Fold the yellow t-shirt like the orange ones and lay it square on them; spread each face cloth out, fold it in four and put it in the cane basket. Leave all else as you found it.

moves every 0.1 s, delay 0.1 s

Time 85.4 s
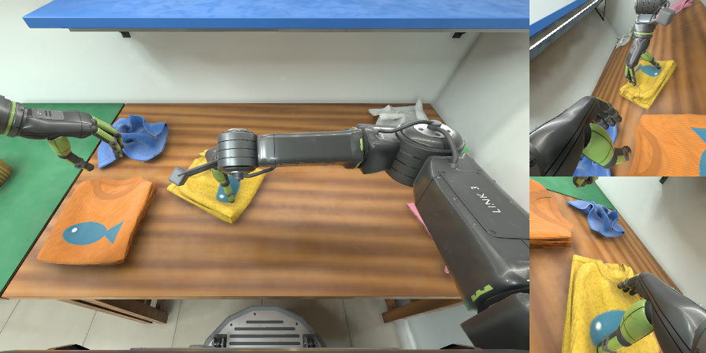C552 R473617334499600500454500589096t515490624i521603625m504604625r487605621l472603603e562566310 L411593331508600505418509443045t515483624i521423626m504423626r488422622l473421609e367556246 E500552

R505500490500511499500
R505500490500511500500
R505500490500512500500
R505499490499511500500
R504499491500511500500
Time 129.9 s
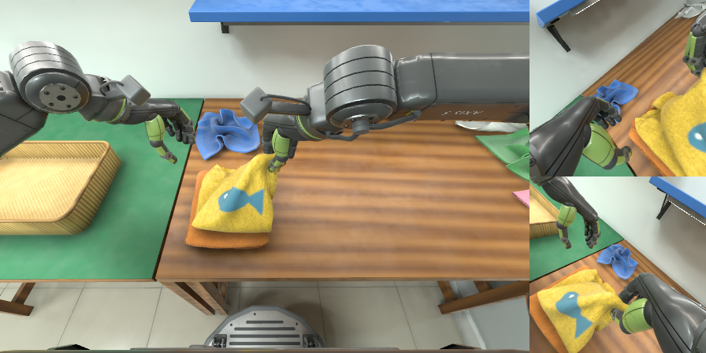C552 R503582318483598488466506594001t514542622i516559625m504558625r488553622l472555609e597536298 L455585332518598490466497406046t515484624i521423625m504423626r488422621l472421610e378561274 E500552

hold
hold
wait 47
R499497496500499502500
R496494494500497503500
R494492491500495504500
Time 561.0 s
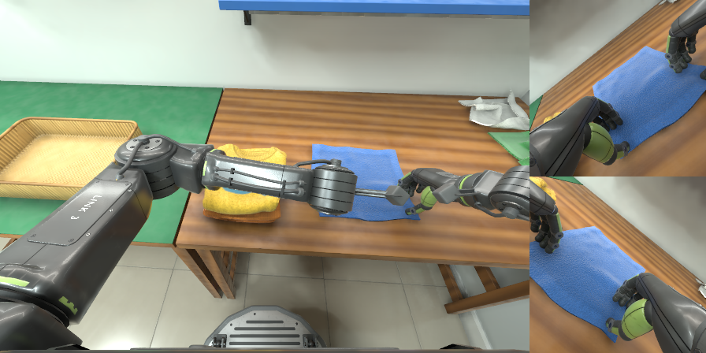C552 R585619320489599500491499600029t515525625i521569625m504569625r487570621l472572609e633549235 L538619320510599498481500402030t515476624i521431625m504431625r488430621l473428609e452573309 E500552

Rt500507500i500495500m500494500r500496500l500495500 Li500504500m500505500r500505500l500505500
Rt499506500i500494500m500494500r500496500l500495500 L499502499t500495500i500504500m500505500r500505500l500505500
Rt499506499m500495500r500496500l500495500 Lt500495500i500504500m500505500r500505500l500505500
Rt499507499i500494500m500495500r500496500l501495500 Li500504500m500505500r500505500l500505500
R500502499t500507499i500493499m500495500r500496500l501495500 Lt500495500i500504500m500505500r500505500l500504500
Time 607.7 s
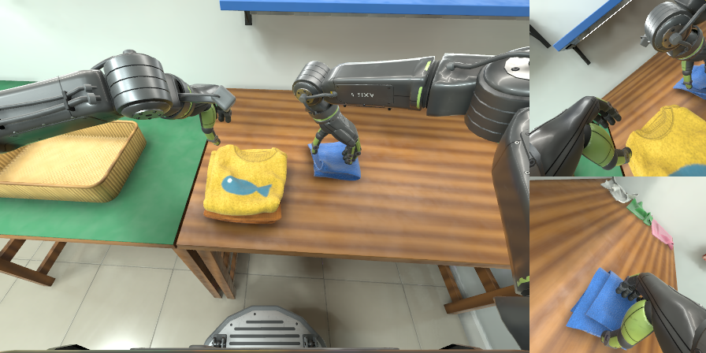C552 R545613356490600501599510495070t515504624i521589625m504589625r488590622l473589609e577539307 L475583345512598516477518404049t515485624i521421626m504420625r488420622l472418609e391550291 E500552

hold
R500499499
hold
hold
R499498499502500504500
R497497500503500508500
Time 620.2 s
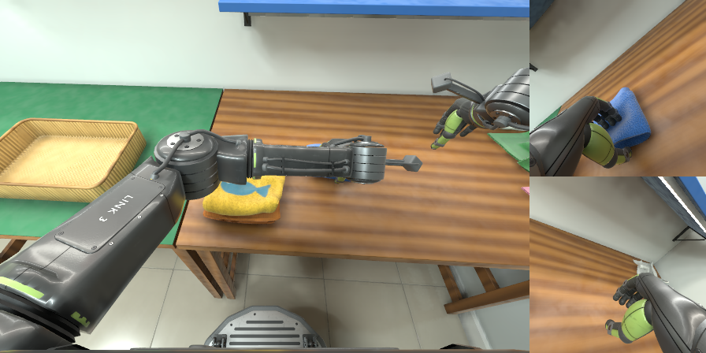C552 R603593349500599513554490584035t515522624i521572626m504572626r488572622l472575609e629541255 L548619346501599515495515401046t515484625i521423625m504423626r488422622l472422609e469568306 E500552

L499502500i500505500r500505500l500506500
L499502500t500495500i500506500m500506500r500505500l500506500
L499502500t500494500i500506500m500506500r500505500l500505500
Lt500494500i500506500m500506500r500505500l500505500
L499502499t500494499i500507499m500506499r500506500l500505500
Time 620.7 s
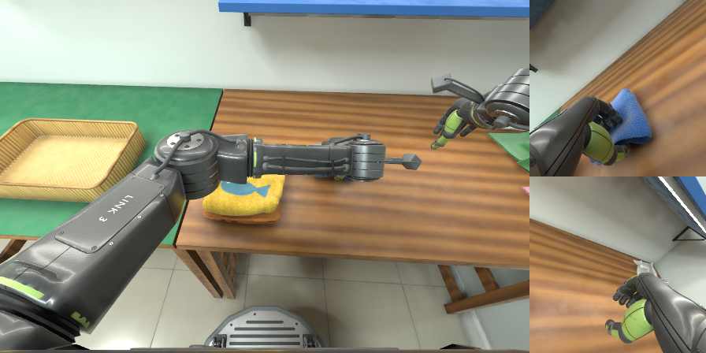C552 R603593349500599513554490583035t515522624i521572626m504572626r488572622l472575609e629541255 L548619347501599515495515401034t515478625i521428626m504429626r488429622l472432609e469568306 E500552

L499502500t500493499i500507499m500506499r500506500l500505500
L499503500i500507500m500506500r500506500l500505500
L499502500m500505500r500506500l500505500
Lt500496500i500506500m500505500r500506499l500505500
L499503499i500508499m500506500r500507499l501505500
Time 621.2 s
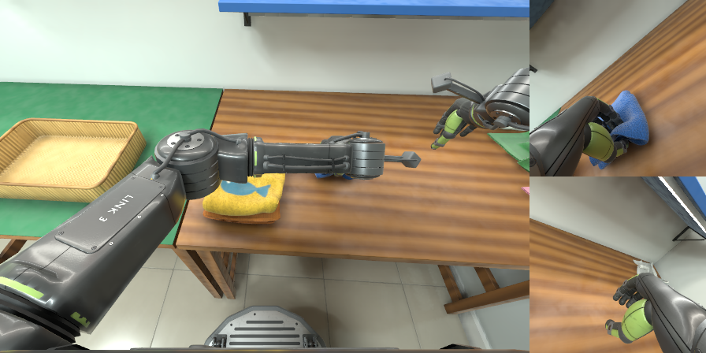C552 R603593349500599513554490583035t515522624i521572626m504572626r488572622l472575609e629541255 L548618348501599515495515401021t515471624i521434626m504435626r488436622l472439609e469568306 E500552

L499503500t500496500i500508499m500506500r500506499l501505500
L499502500t500495500i500504499m500506500r500505500l500505500
Lt500494500i500502499m500507499r500505500l500505500
L499503499t500493499m500502499r500505500l500505500
Lt500492499r500506500
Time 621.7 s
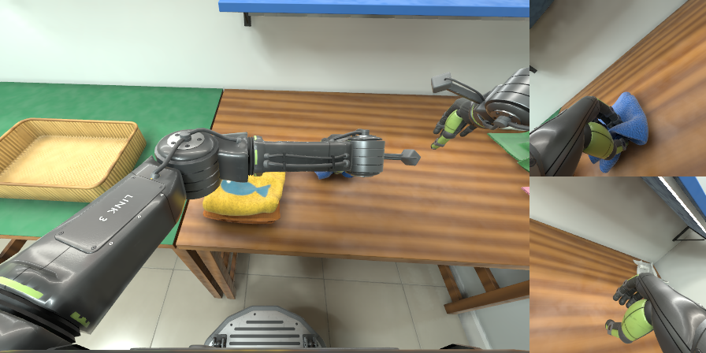C552 R603593349500599513554490584035t515522624i521572626m504572626r488572622l472575609e629541255 L548618349501599515494515401014t515468625i521438626m504440626r488444622l472447609e469568306 E500552

Lt502482494i499510497m500506497r500502500l500496500
L499502498t504468486i499518494m500511496r500501499
Lt506459477i499524490m501514494
Ll500499500
Li497522490r500502500
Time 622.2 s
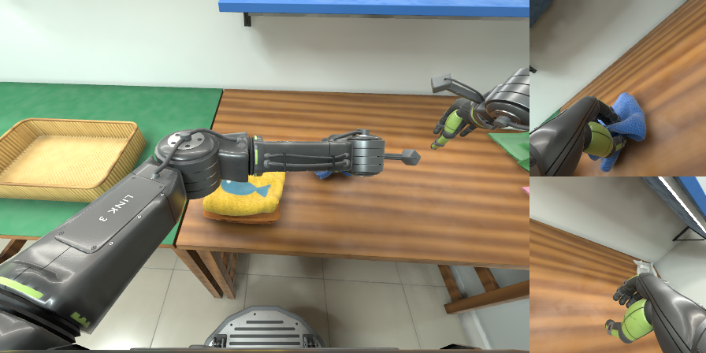C552 R603593349500599513554490584035t515522624i521572626m504572626r488572622l472575609e629541256 L548618349501599515494515401006t516463624i524441625m504442625r487446622l472445609e470568306 E500552

Lt504461478m500513494l500501500
Li492520491r500503500
hold
Li492521491m500514494l500501500
Li496523490
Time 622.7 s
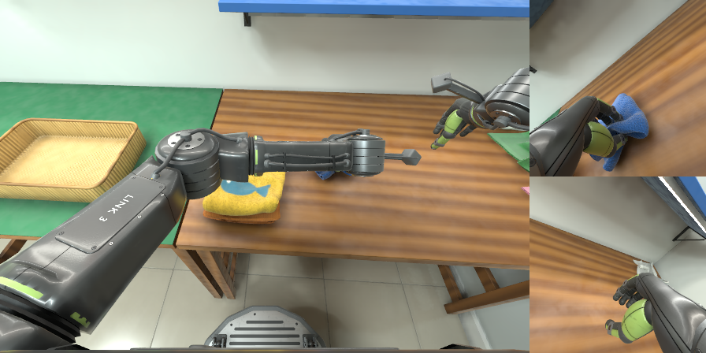C552 R603593349500599513554490584035t515522624i521572626m504572626r488572622l472575609e629541256 L549618349501599515494515401005t516462624i524441625m504443625r487447622l472446609e470568306 E500552

hold
L499498499500500500500t505461478
L498497499500499500500
L498494499501499500500
L498488500502499499500r501502499
L498483501503499499500i496524490
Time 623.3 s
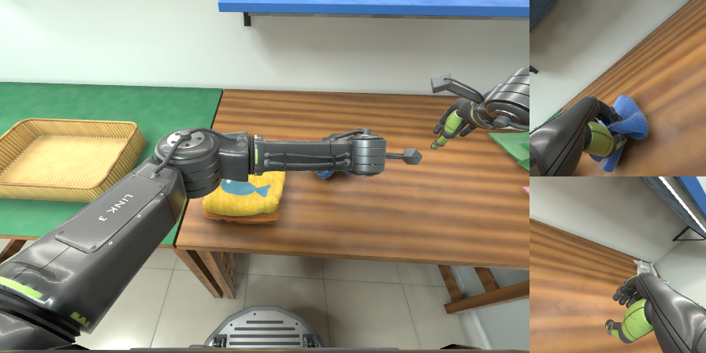C552 R603593349500599513554490584035t515522624i521572626m504572626r488572622l472575609e629541255 L548617349501599516495516401005t516462624i523441626m504443625r487448622l472447609e469567306 E500552

L498481501504499500500
L499481501504500500500l501501500
L500481502503500500500t504460477m501514494
L499481503502500500500
L499483502502500500500i495524489l500501500
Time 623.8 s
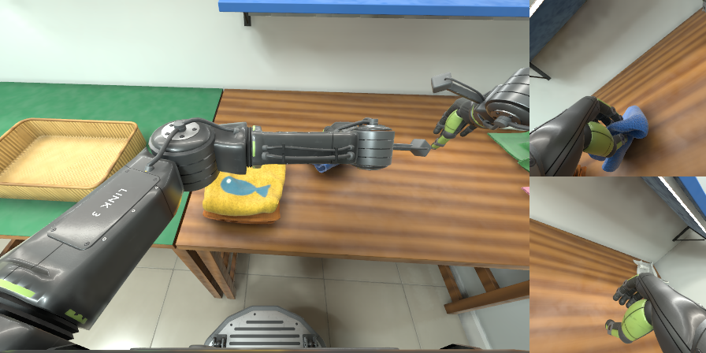C552 R603593349500599513554490584035t515522624i521572626m504572626r488572622l472575609e629541255 L548608350501597522496522403005t517462624i525441626m503444625r488448622l473447609e469563307 E500552

L499486502t504459477r500502500
L499490501501500499500
L499493500501500499500
L499496500r500502499
Le503495500
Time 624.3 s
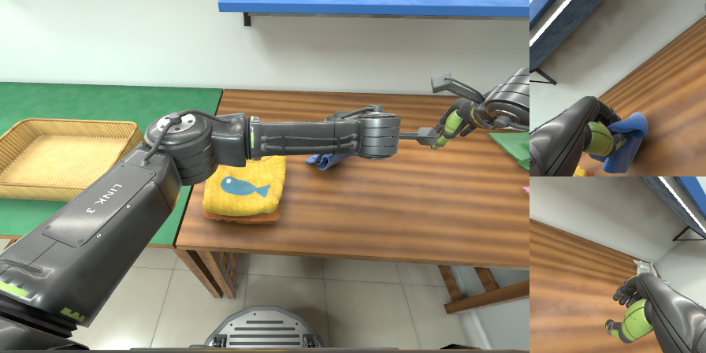C552 R603593349500599513554490584035t515522624i521572626m504572626r488572622l472575609e629541255 L548601351502597525496525403005t515462624i521441626m503444625r487449622l473448609e469560307 E500552

hold
hold
hold
hold
L498490499501500500500
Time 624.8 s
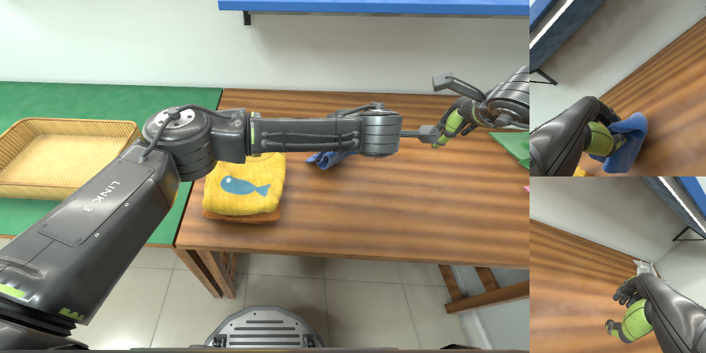C552 R603592349500599513554490583035t515522624i521572626m504572626r488572622l472575609e629541255 L548601352502597525496525403005t515462624i520440626m503444625r487449622l473448609e469558308 E500552

L496479498502500500500
L492467498503500500500
L489460497503500500500
L486460497503500500500e488470503
L484465497e487467502
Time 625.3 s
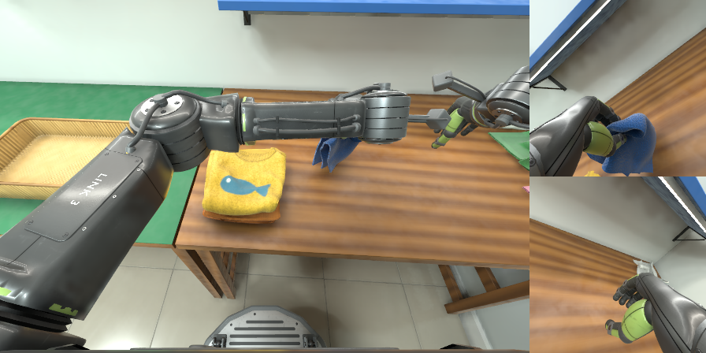C552 R603592349500599513554490584035t515522624i521572626m504572626r488572622l472575609e629541255 L546588351502596529495529404004t515462624i520440626m503444626r487449622l473448609e466553309 E500552

L482472497501500500500i499526488e485476502
L480479496e483483502
L475481496e479478501
L470483496
L466484495
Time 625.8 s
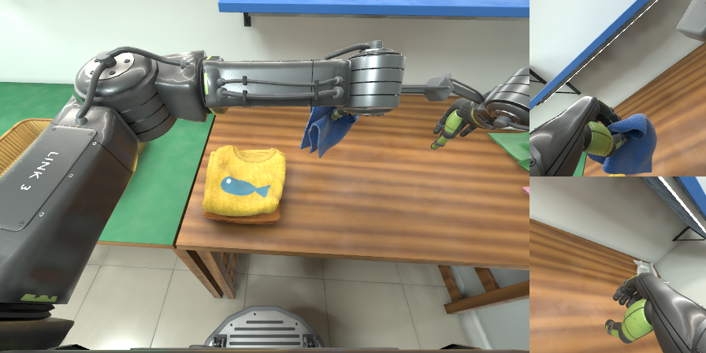C552 R603593349500599513554490584035t515522624i521572626m504572626r488572622l472575609e629541255 L536575350502595531495531405004t515462624i521440626m503444626r487449622l473448609e455539310 E500552

L463485495
L460487495
L458488495e462494497
L457490495e461495495
L456492496e461498493
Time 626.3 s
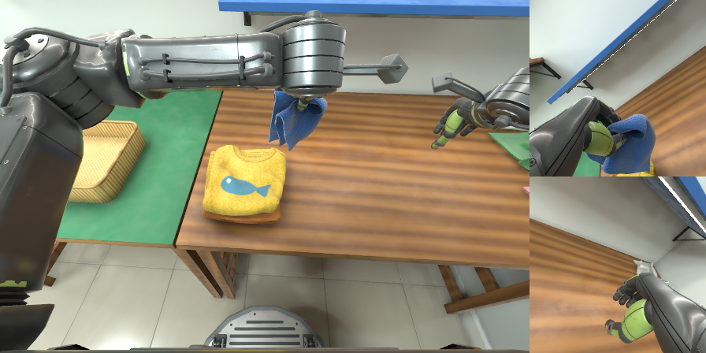C552 R603593349500599513554490584035t515522624i521572626m504572626r488572622l472575609e629541255 L516567348502595531495531405004t515462624i521440626m503444626r487449622l473448609e436536310 E500552

L457495497e461501491
L458496497e463502489
L460497498e464502487
L462498499
L462499499
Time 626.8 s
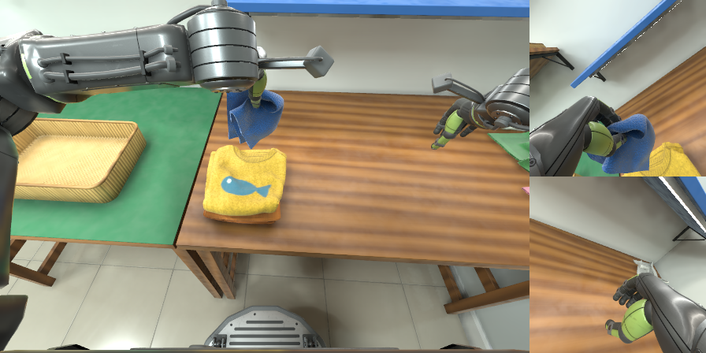C552 R603593349500599513554490584035t515522624i521572626m504572626r488572622l472575609e629542255 L493565347502595531495531405004t515462624i521440626m503444626r487449622l473448609e414536304 E500552

L461499499
L461499499
L461499499
L461499500
L461499500499500501500
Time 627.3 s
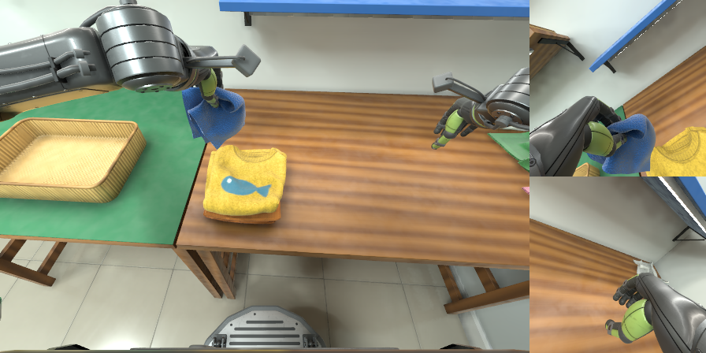C552 R603593349500599513554490584035t515522624i521572626m504572626r488572622l472575609e629542255 L473565347502595531495531405004t515462624i521440626m503444626r487449622l473448609e395540294 E500552

L461499500
L461499500
L460499500
L460499500
L461498500499499499500
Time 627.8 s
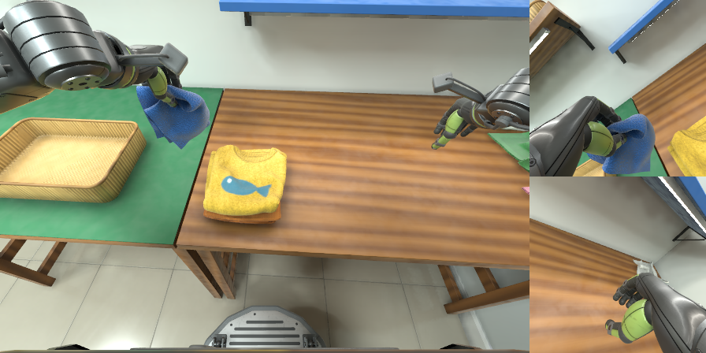C552 R603593349500599513554490584035t515522624i521572626m504572626r488572622l472575609e629542255 L452565347501595530494530405004t515462624i521440626m503444626r487449622l473448609e381544279 E500552

L461499500
L461499500
L461499500
L461499500499500500500
L461498501
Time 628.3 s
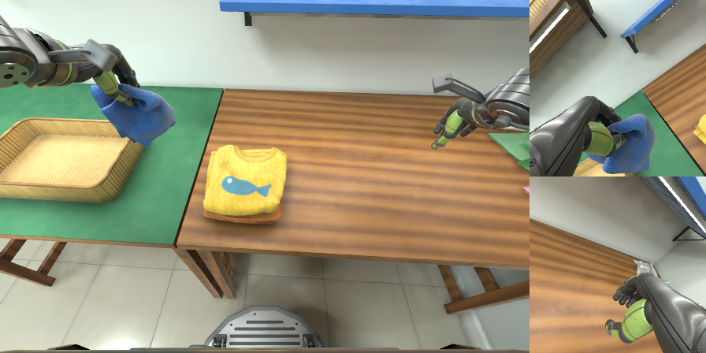C552 R603593349500599513554490584035t515522624i521572626m504572626r488572622l472575609e629542255 L431565348501596529495529404004t515462624i521440626m503444626r487449622l473448609e371548263 E500552

L462498501
L462499501
L462499501
L462499502499500500500
L462500502
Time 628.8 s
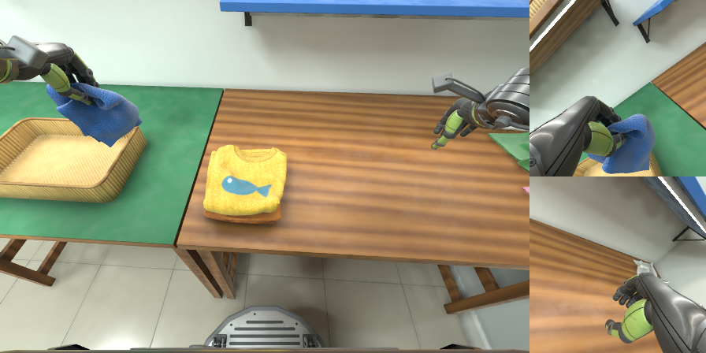C552 R604592349500599513554490584035t515522624i521572626m504572626r488572622l472575609e630542255 L409565349501596528495528404004t515462624i521440626m503444626r487449622l473448609e367550251 E500552

L462501503
L462502503
L462502504
L463502504499500501500
L463503505
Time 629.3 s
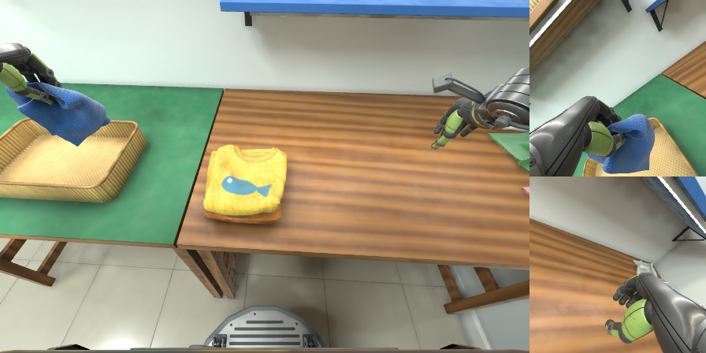C552 R604592349500599513554489584035t515522624i521572626m504572626r488572622l472575609e630542255 L389566351502596527495527404004t515462624i521440626m503444626r487449622l473448609e366550246 E500552

L463504505499499500500
L462504506e501498502
L463504506e502498505
L464504506499500501500e503499508
L467505505e502500510
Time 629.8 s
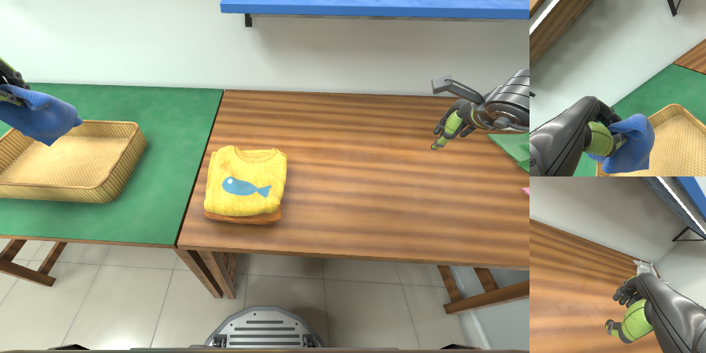C552 R604593349500599513554489583035t515522624i521572626m504572626r488572622l472575609e630542255 L368569354501597525495525403005t515462624i521441626m503444626r487449622l473448609e367551247 E500552

L472503505e502499510
L479502503
L486501502
L493500500
hold
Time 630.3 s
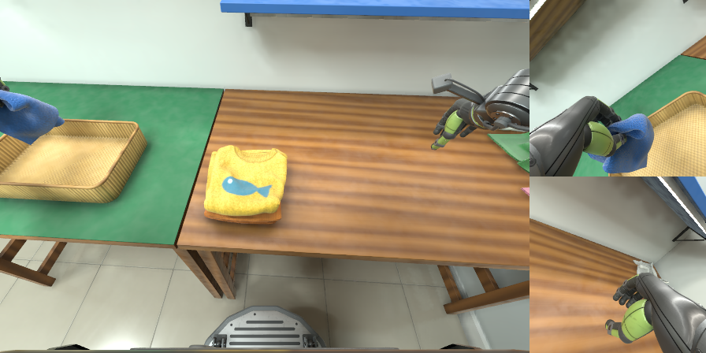C552 R604593349500599513554489584035t515522624i521572626m504572626r488572622l472575609e630542255 L354571357501597524495524403005t515462624i521441626m503444626r487449622l473448609e368550251 E500552

L501498499
hold
hold
hold
L501498500
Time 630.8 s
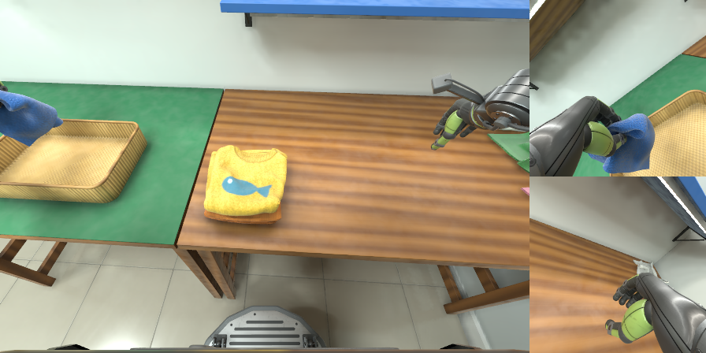C552 R604593349500599513554489584035t515522624i521572626m504572626r488572622l472575609e630542255 L354571357501597525495525403005t515462624i521441626m503444626r487449622l473448609e368550251 E500552

hold
hold
hold
hold
hold
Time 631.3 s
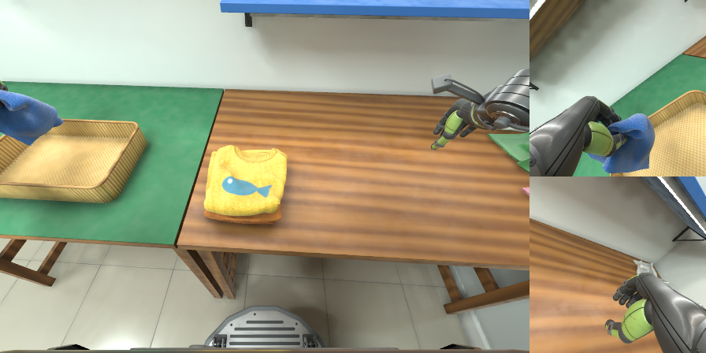C552 R604593349500599513554489584035t515522624i521572626m504572626r488572622l472575609e630542255 L354571357501597525495525403005t515462624i521441626m503444626r487449622l473448609e368550252 E500552

hold
hold
hold
L498499503501500499500
L495500507502500499500
L491503511504500500500
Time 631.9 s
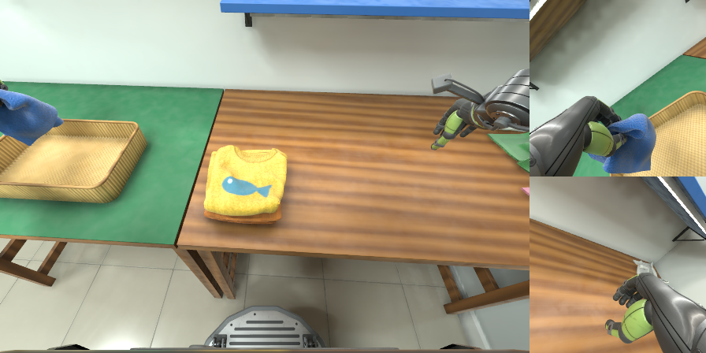C552 R604593349500599513554489584035t515522624i521572626m504572626r488572622l472575609e630542255 L353571358501597526495526403005t515462624i521441626m503444626r487449622l473448609e368550252 E500552

L489505513505500500500
L489506514505500499500
L489507514505500499500
L490508513505500500500
L491509512504499500500
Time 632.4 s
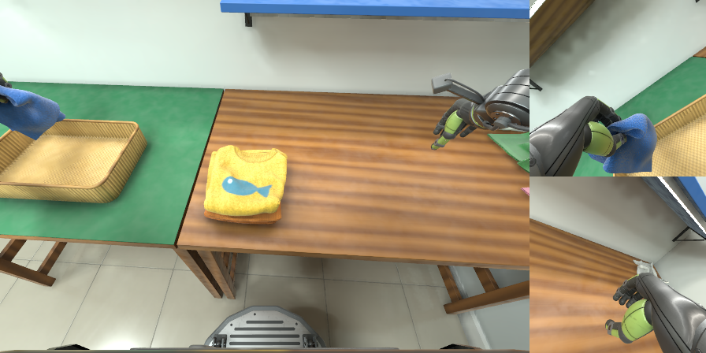C552 R604593349500599513554489584035t515522624i521572626m504572626r488572622l472575609e630542255 L347575366503594534495534406004t515462624i521440626m503444626r487449622l473448609e370552258 E500552

L492510511503499500500
L491511511503500500500
L491513511503500500500
L493516511
L494516509502500501500
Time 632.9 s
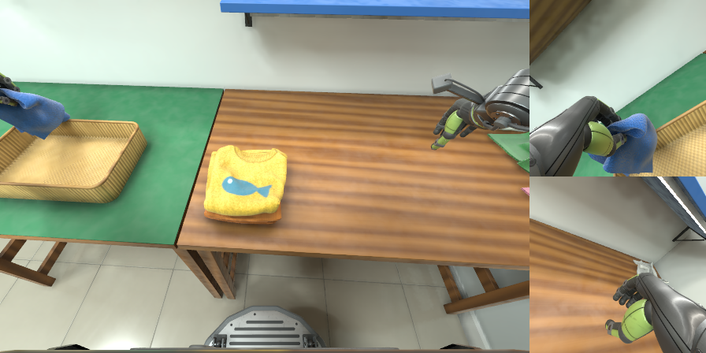C552 R604593349500599513554489584035t515522624i521572626m504572626r488572622l472575609e630542255 L342583373503592538495539408004t515461624i521440626m503444626r487449622l473448609e373555266 E500552

L496516506
L498513500501499500500
L501510494501499500500
L504507486
L506507481e486499471
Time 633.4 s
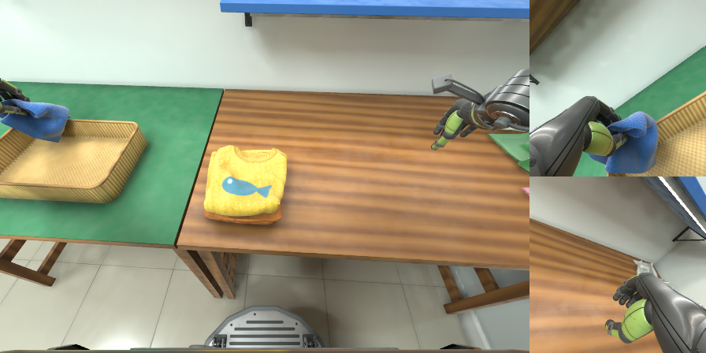C552 R604593349500599513554490584035t515522624i521572626m504572626r488572622l472575609e630542255 L341591374502592540496540409004t515461624i521440626m503444626r487449622l473448609e375559269 E500552

L507507478
L508508478
L507509480
L506510482499500500500
L505510483498500500500
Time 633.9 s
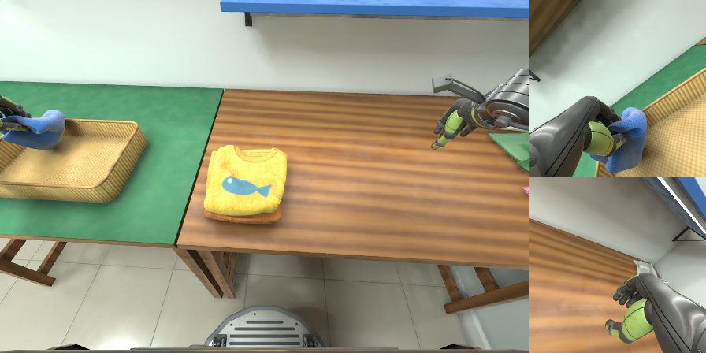C552 R604593349500599513554489584035t515522624i521572626m504572626r488572622l472575609e630542255 L345596362502592540496540408004t515461624i521440626m503444626r487449622l473448609e368557251 E500552

L505511484498501499500
L505512485497501499500
L505512485496500500500
L504512486496500501500
L504513487496500500500
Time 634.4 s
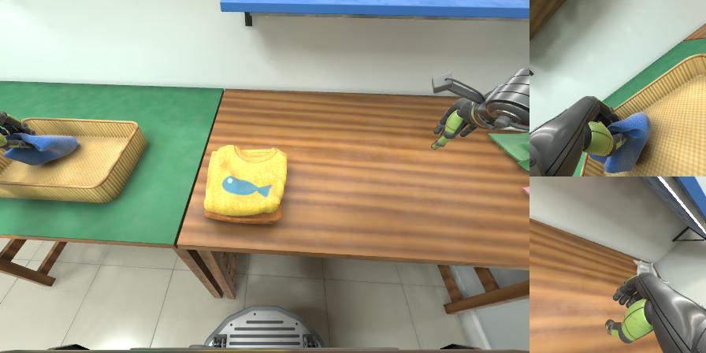C552 R604593349500599513554489584035t515522624i521572626m504572626r488572622l472575609e630542255 L347602355502594535495535406004t515461624i521440626m503444626r487449622l473448609e367556246 E500552

L503514487495500500500
L503514488494500500500
L503513490493500500500
L503512492493500500500
L502509495495500501500
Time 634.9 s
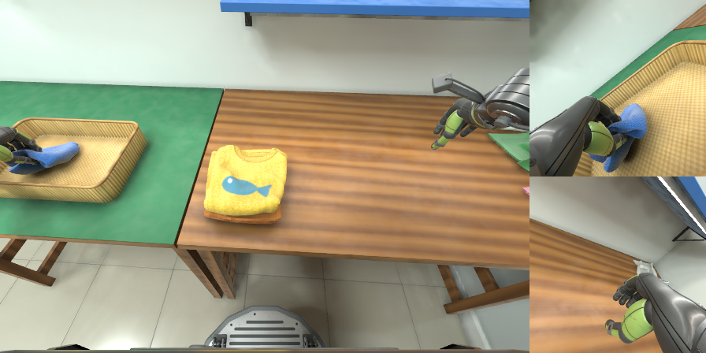C552 R604593349500599513554489584035t515522624i521572626m504572626r488572622l472575609e630542255 L348610348502597525495525403004t515462624i521441626m503444626r487449622l473448609e366556243 E500552

L501506496496500501500
hold
hold
hold
L501500500497500500500
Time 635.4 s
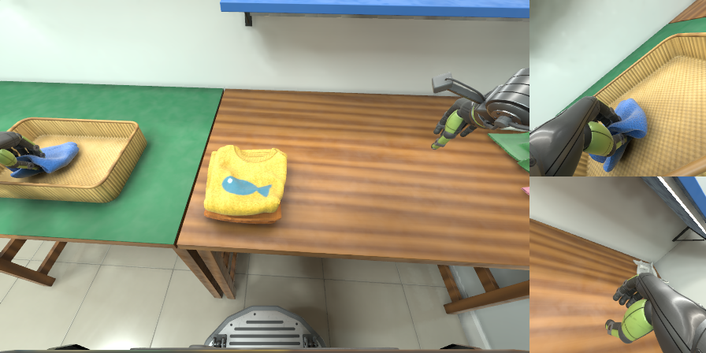C552 R604593349500599513554489584035t515522624i521572626m504572626r488572622l472575609e630542255 L348613347501598520495520402004t515462624i521441626m503444626r487449622l473448609e366556243 E500552

L501501501494500500500
L501502502493500500500
L500502501493499501500
L500502501493499501500
L500502500494500501500
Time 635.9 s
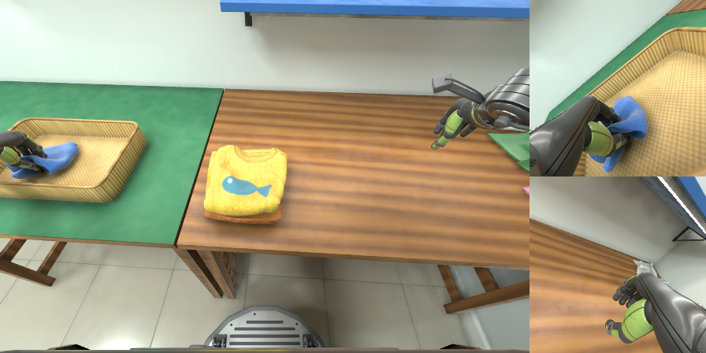C552 R604593349500599513554489583035t515522624i521572626m504572626r488572622l472575609e630542255 L348614347501600510495510401004t515462624i521441626m503444625r487449622l473448609e367557247 E500552

L501500500496500500500i498525489
L500500500498500500500
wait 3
Li498524489
Lt503471486i498514494m501504497r499493501l498493502
Lt500501498i500492499m501486500r499478502l497479503
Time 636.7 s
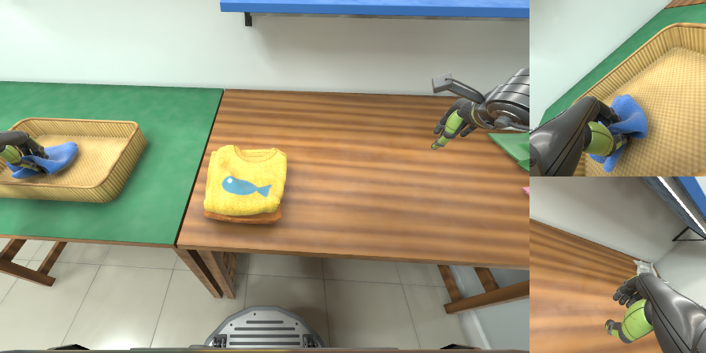C552 R604593349500599513554489583035t515522624i521572626m504572626r488572622l472575609e630542255 L348615347500600505495505400004t516463624i521441626m503445625r487450622l473448609e367558250 E500552

Lt499527501i500476500m501473501r499468500l499471501
Lt499534500i500476499m501476500r501476499l501476499
Lt500530499i500475498m501478499l501485498
Lt500512499i500483498m501483498r501492499l502491498
Lt500502500i500495500m500492500l502494498
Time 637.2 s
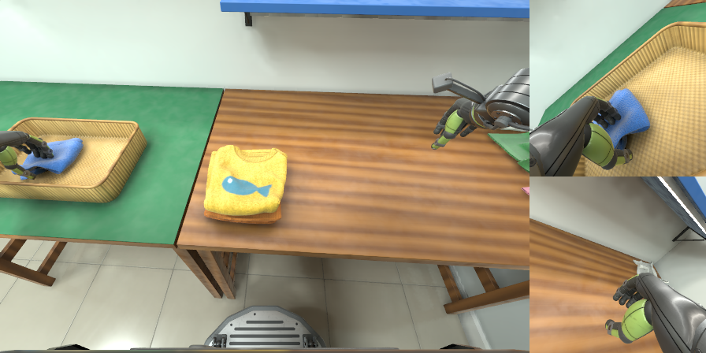C552 R604593349500599513554489584035t515522624i521572626m504572626r488572622l472575609e630542255 L348615347500600505495505400066t515494624i521412625m504414625r487418622l471415610e368558250 E500552

Li500504501m500501501
L501498499
Lt500499500m500504500
L500499498
L500499498
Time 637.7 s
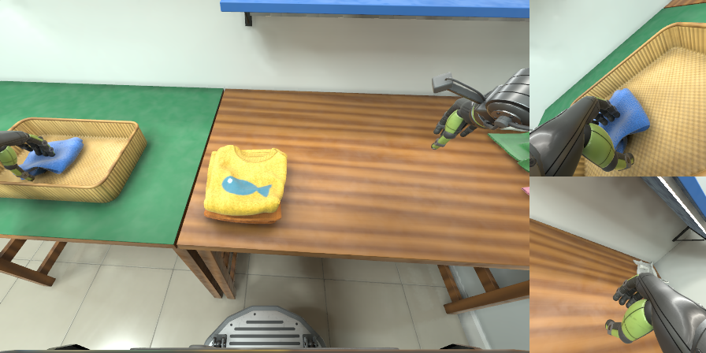C552 R604593349500599513554489584035t515522624i521572626m504572626r488572622l472575609e630542255 L348615347500600505495505400066t515494624i521412625m504412625r487413622l473411609e367558250 E500552

hold
L501499498
hold
L500499498
hold
